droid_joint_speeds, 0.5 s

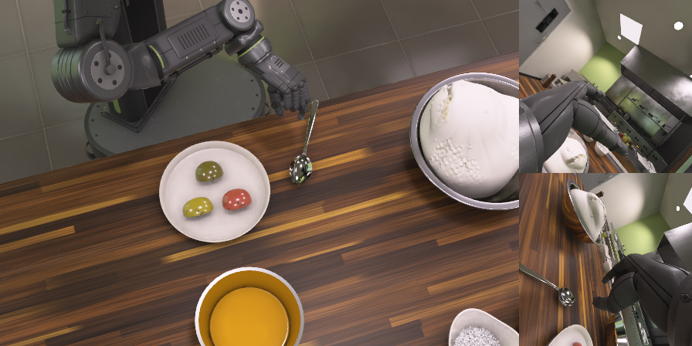R joints 42 54 -92 120 162 81 -103, 449 -234 142, 33 -40 -86, 95 13 30, 16, tips 13 19 104, 13 59 106, 5 36 63, -8 34 55, -18 33 50. L joints 17 32 -22 110 85 -15 38, 552 85 411, 20 -98 6, -96 -21 -20, 81, tips 13 10 103, 18 -89 104, 3 -89 105, -11 -90 102, -24 -88 86. Torso joints 897. Camera 713 -886 1375, -19 38 -91, 88 47 2

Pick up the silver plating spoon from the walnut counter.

[-0.73, -0.76, 0.99, -0.64, -0.32, -0.05, -1.34, 0.80, 0.000, 0.000, 0.000, 0.000, 0.000, 0.000, 0.000, 0.000, 0.000, 0.000, 0.000, 0.000, 0.000, 0.000, 0.000, 0.01, 0.00, 0.00, -0.01, 0.01, 0.00, -0.01, 0.00, 0.000, 0.000, 0.000, 0.000, 0.000, 0.000, 0.000, 0.000, 0.000, 0.000, 0.000, 0.000, 0.000, 0.000, 0.000, 0.000]
